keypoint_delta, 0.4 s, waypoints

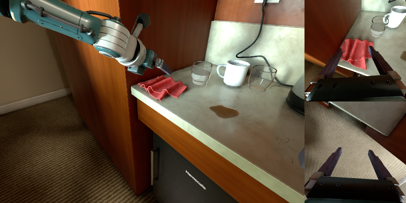R 187 119 73, -1 100 2, 88 1 -48, 80. L 13 181 492, 40 54 74, 88 0 -48, 80. Camera 1075, 0 53 85, 100 0 0

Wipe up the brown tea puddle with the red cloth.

R500516500 L500515500
